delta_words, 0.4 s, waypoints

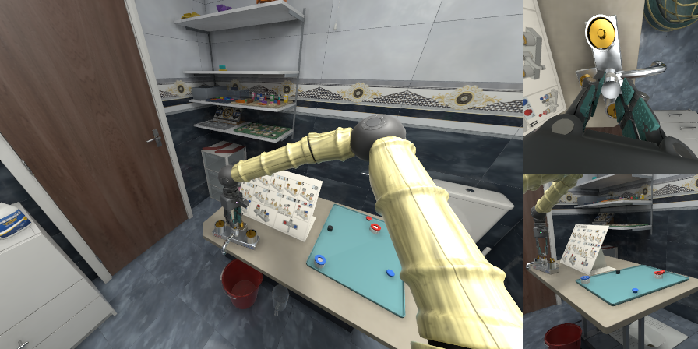R -126 579 575, -1 100 0, -74 -1 -67, 29. Base. Camera 702, 0 51 86, 100 0 0

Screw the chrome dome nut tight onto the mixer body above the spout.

R down 8 away 1 close 9 B500500500
